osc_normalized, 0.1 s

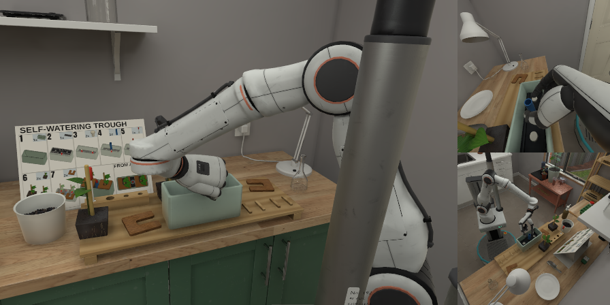R 504 336 170, 73 8 -68, 10 -100 -2, 25, tips 21 34 177, 22 99 178, 9 62 105, -14 56 92, -30 56 84. Base. Camera -339 318 579, 93 -6 -35, -5 -100 5

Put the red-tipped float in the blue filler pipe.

[-0.009, -0.001, 0.003, 0.000, 0.000, 0.000, 0.63, 0.000, 0.000, 0.000, 0.000, 0.000, 0.000, 0.000, 0.000, 0.000, 0.000, 0.000, 0.000, 0.000, 0.000, 0.000, 0.000, 0.000, 0.000]
